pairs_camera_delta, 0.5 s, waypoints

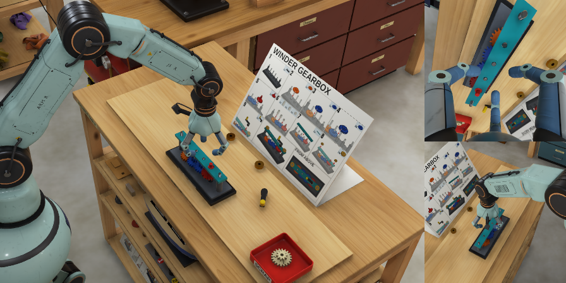R -24 22 1591, -3 71 70, 84 -36 40, 54, tips 0 -37 138, 30 17 137, -30 18 137. Base. Camera 1222, 2 -72 -69

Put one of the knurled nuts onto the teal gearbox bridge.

position x=+70 y=+8 z=+22 rotation rx=+0.1 ry=+0.0 rz=+0.0 grip=-15 thumb thumb_x=+0 thumb_y=+7 thumb_z=-5 index index_x=-7 index_y=-4 index_z=-5 middle middle_x=+7 middle_y=-5 middle_z=-5 | base forward=+0 left=+0 turn_left=+0.0
